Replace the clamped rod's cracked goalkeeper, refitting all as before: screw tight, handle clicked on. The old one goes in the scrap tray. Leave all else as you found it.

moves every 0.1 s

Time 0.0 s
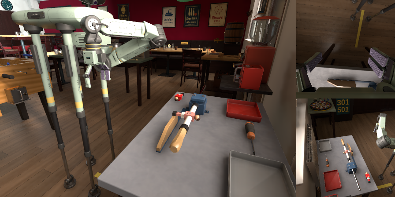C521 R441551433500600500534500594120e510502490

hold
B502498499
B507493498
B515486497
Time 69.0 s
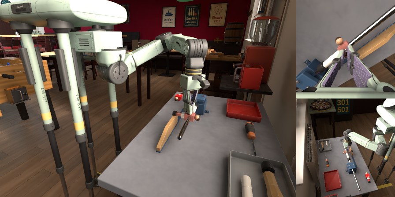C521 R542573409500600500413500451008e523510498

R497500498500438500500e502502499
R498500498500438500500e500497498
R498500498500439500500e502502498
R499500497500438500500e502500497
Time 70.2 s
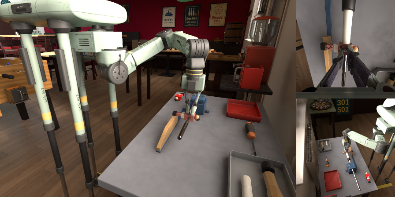C521 R542573406500600500593500463008e524506495

hold
R500501500500500499508
hold
R500501500500501500500
R500500500
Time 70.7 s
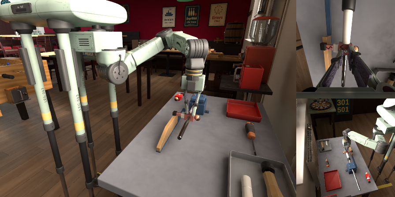C521 R542573406500600500593500463016e524506495

hold
hold
R499500501500514500500
R498500501500537500500
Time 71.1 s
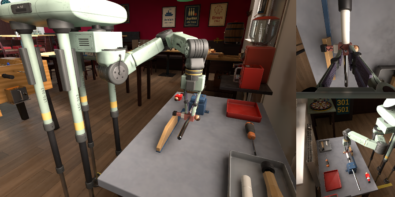C521 R542573407500600500586500449016e524507495

R498500502500554500500
R498500502500560500500e507525504
R499500503500561500500
R499500503500562500500
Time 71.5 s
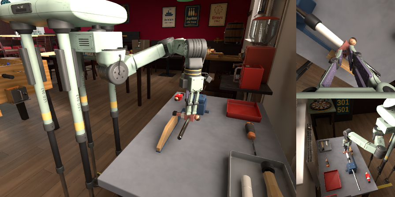C521 R541573408500600500516500401016e527517497

R500500503501560500500
R501500503501560500500e506522500
R502500503501561500500
R502501502500561500500e500506502
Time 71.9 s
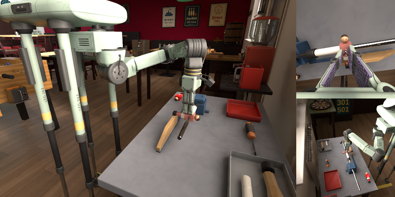C521 R542573409500600500433500425016e529526497

R502500502500562500500e498500503
R503500502500561500500e499500501
R504500501501561500500e500498500
R503500500501561500500e502503498
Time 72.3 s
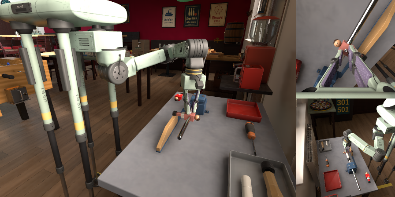C521 R543573410500600500400500505016e528525498

R503500499500562500500e500497498
R503500498500562500500e500498500
R502500498500561500500e502501497
R502500497500561500500e501496497
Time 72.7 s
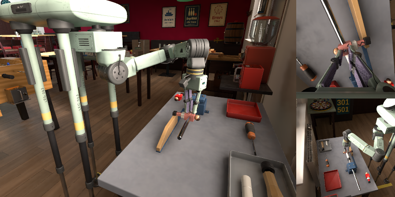C521 R544573409500600500443500582016e529526497

R502500497501561500500
R501500497501560500500e504503495
R500500497500560500500e501499498
R499500497500562500500
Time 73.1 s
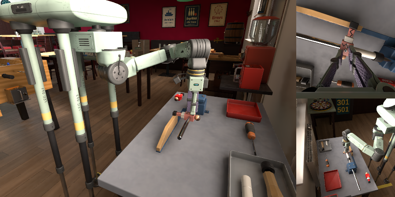C521 R544573407500600500527500596016e530525496

R498500497500562500500e502501497
R498500497500562500500e500496499
R498500498500548500500
R499500500501523500500
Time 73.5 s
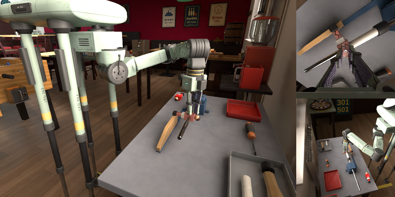C521 R543573406500600500586500551016e530525495

R500500500501507500492
R500500500500500500500
R500500500
hold
